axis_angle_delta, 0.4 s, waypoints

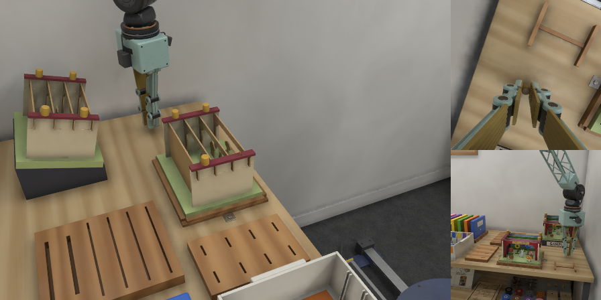R 723 -687 42, 0 0 -100, -26 97 0, 15. Base. Camera 921 273 639, -32 -74 -59, -92 40 1

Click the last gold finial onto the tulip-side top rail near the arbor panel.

position: -0.3 1.2 10.0; rotation: 0.74 0.63 -0.24 0.2; gripper: 0.0
base: 0.0 0.0 0.0
